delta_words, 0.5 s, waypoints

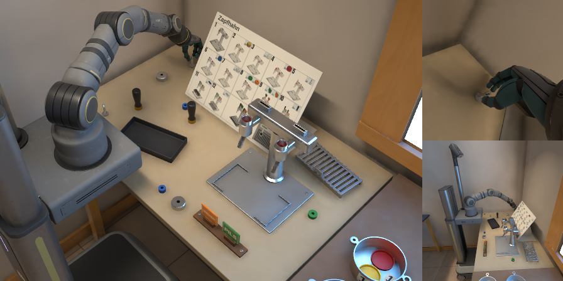R -58 1153 1479, 0 100 0, 72 0 70, 19, tips 12 23 104, 20 55 105, 5 55 105. Base. Camera 1198, 1 73 68, 100 -1 0

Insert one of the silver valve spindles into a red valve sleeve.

R down 3 close 10t500505500i500495500m500495500 B500500500
